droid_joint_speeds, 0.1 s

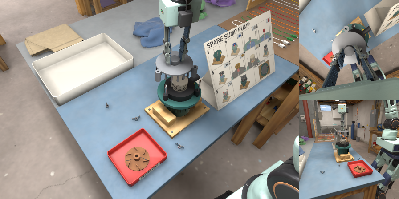R joints -1 15 -6 97 2 67 7, 494 -33 311, 1 1 -100, -23 -97 -1, 34. Torso joints 397. Base. Camera 65 292 724, 57 -30 -76, -50 -87 -3

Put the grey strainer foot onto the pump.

[0.14, 0.05, -0.06, 0.14, 0.03, -0.18, -0.21, 0.82, 0.000, 0.000, 0.000, 0.00]
